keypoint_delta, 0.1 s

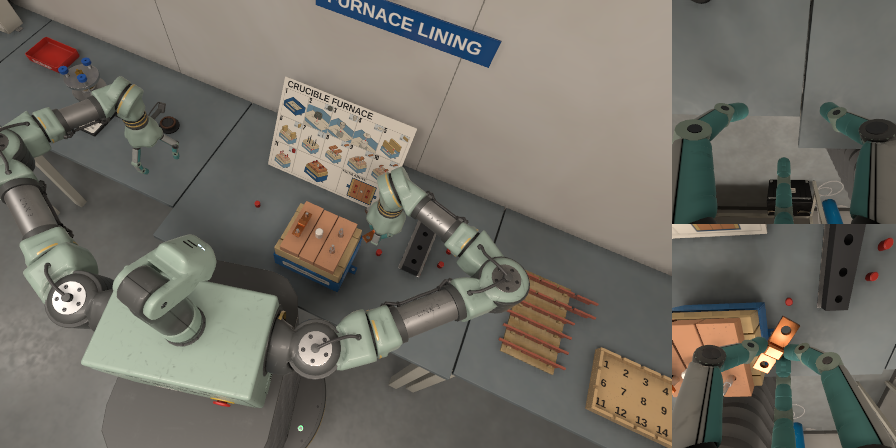R 171 984 466, 0 100 0, 54 1 -84, 14, tips 0 -29 145, 7 4 146, -7 3 146. L -464 1012 714, 0 100 0, 99 0 10, 90, tips 0 54 147, 46 -27 147, -46 -27 147. Base. Camera 1953, 5 89 45, 100 -6 0

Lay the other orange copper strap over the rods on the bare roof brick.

R467491497503501485495500514t500514495i497491496m503491496 L500500500504500500495500500t500501500i500500500m500500500 B500500500
